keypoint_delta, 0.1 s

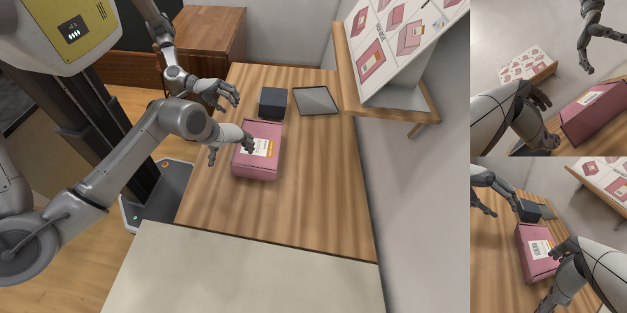R -36 517 385, -5 100 -1, 86 4 50, 104, tips 9 -10 133, 25 113 135, 7 113 135, -12 113 131. L -41 548 627, 67 69 -26, -65 72 25, 57, tips 13 -14 134, 25 -87 135, 6 -88 135, -12 -89 132. Base. Camera 1478, -2 81 58, 100 3 0

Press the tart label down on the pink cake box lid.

R501482469508506504511496500t500501500i500501500m500499500r500500500 L506475530503500501506490499t500501500i500499500m500499500r500499500 B500500500
